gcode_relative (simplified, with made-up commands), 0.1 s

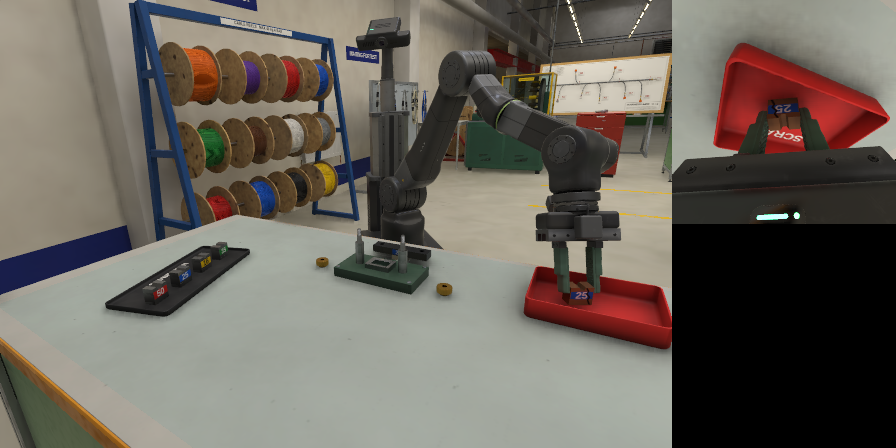R 717 130 954, 34 -6 -94, 15 99 -1, 36. Base. Camera 1241 -298 1257, -95 6 -30, 8 100 -5

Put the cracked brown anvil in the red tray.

G91 G1 X0.0 Y0.0 Z0.0 A0.0 B0.0 C0.0 S51.6
